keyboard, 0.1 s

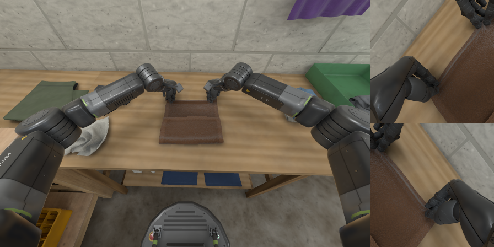R 125 475 495, -1 100 2, -37 -2 93, 0, tips 15 37 126, 22 52 126, 3 52 126, -13 47 122, -28 49 109. L -66 475 491, 1 100 2, -38 2 -92, 0, tips 15 -37 125, 21 -51 126, 5 -50 125, -13 -47 121, -27 -49 110. Base. Head 0 46. Camera 1272, 0 81 59, 100 0 0

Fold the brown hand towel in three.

R> d1 s1 x1 L> s1
